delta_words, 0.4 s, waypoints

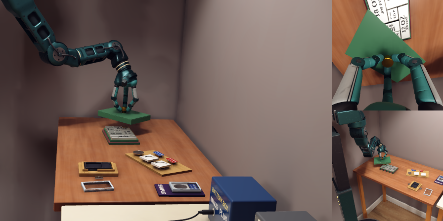R -141 433 1984, 0 100 1, -87 0 49, 21, tips 0 -19 152, 17 10 153, -16 9 152. Base. Camera 1393, 2 21 98, 100 -7 0

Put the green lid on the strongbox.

R right 8 down 9 near 69 tipnear 1 cw 33 close 15t500514493i481489489m519489489 B500500500
